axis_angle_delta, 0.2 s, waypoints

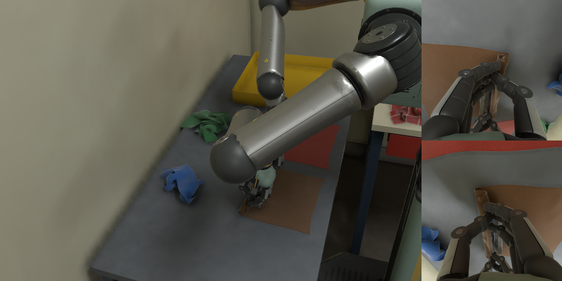R 371 0 46, 14 1 -99, -99 -1 -14, 0, tips 0 -7 144, 23 -5 142, 0 10 148, -23 -2 144. L 371 149 46, 15 0 -99, 99 1 15, 0, tips 0 7 144, 23 6 143, 0 -8 149, -23 0 144. Base. Camera 96 1051 998, 32 -72 -61, -93 -35 -7

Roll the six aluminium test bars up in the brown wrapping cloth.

right position: 0.0 -0.1 0.2; rotation: 0.04 1.00 0.00 1.9; gripper: 4.0; thumb: 0.0 -2.7 0.1; index: 0.0 3.3 0.5; middle: 0.0 2.2 -0.1; ring: 0.0 3.3 0.3
left position: 0.0 0.1 0.1; rotation: 0.14 0.99 0.02 1.8; gripper: 3.8; thumb: 0.0 2.7 0.1; index: 0.0 -3.9 0.4; middle: 0.0 -2.0 -0.2; ring: 0.0 -2.7 0.2
base: 0.0 0.0 0.0
